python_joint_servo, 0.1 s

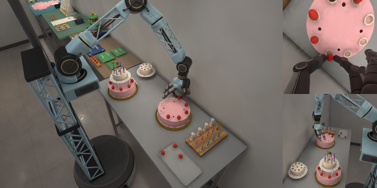R joints 3 58 -30 98 -136 -38 -19, 674 -278 126, -3 3 -100, -77 63 4, 19, tips 0 -22 176, 30 111 167, 0 21 178, -30 110 168. Torso joints 766. Camera 20 -992 1075, 32 65 -69, 86 -50 -8
arm.servo_j([0.058, 1.016, -0.515, 1.711, -2.374, -0.672, -0.324])
arm.gripper.move(0.019)
arm.move_thumb(0.000, -0.022, 0.176)
arm.move_index(0.030, 0.111, 0.167)
arm.move_middle(0.000, 0.021, 0.178)
arm.move_ring(-0.030, 0.110, 0.168)
torso.move(0.766)

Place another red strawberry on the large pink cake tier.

arm.servo_j([0.061, 1.025, -0.511, 1.707, -2.370, -0.667, -0.326])
arm.gripper.move(0.005)
arm.move_thumb(0.000, -0.018, 0.175)
arm.move_middle(0.000, 0.014, 0.177)
